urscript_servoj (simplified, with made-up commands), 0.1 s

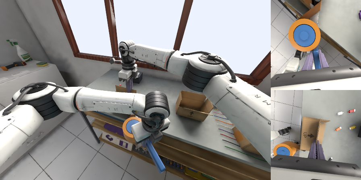R joints 98 0 -95 43 -81 92 -17, 588 -27 121, 1 0 -100, 87 -49 0, 2. L joints 87 -2 -92 102 -96 91 122, 325 -81 43, 6 1 -100, 32 -95 1, 22. Torso joints 316. Base. Head -7 38. Camera 155 -11 478, 79 -9 -61, -12 -99 0
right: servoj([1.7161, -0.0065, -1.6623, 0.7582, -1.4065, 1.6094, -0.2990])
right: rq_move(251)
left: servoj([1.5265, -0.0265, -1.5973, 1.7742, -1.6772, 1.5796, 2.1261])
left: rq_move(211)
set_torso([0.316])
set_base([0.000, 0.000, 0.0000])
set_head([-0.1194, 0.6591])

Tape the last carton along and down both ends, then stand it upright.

right: servoj([1.7065, -0.0056, -1.6646, 0.7621, -1.4061, 1.6036, -0.2999])
right: rq_move(252)
left: servoj([1.5329, -0.0337, -1.5975, 1.7188, -1.6791, 1.5828, 2.0863])
left: rq_move(255)
set_base([0.000, 0.000, 0.0004])
